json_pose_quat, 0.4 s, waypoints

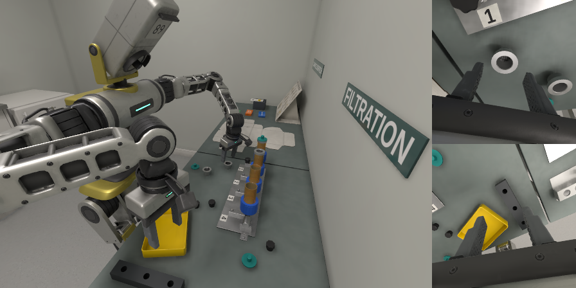R 351 -290 243, 0 0 -100, -25 -97 0, 55. L 326 314 65, -15 9 -98, -49 -87 0, 61. Base. Camera 534 -532 594, -27 84 -46, 95 31 1
{"right": {"position": [0.351, -0.290, 0.243], "rotation": [0.000, 0.992, -0.128, 0.002], "gripper": 0.055}, "left": {"position": [0.326, 0.314, 0.065], "rotation": [0.022, -0.964, 0.252, 0.084], "gripper": 0.061}, "base": [0.000, 0.000, 0.000]}

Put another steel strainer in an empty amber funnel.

{"left": {"position": [0.326, 0.315, 0.028]}}
